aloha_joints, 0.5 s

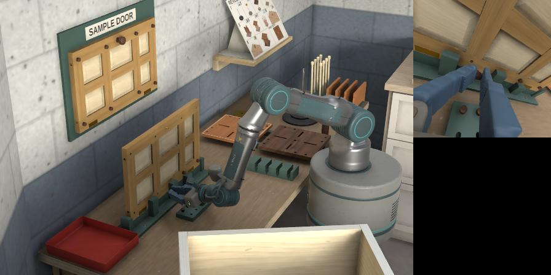R joints -55 59 100 -104 68 -33, 571 389 92, 94 -23 -27, -18 -96 20, 12. Torso joints 136. Base. Camera -474 2214 1310, 40 -81 -43, -90 -45 0
[-0.965, 1.031, 1.744, -1.818, 1.185, -0.575, 0.14, 0.136, 0.000, 0.000, 0.000]

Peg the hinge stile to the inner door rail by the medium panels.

[-0.935, 1.194, 1.613, -1.979, 1.377, -0.477, 0.10, 0.136, 0.000, 0.000, 0.000]
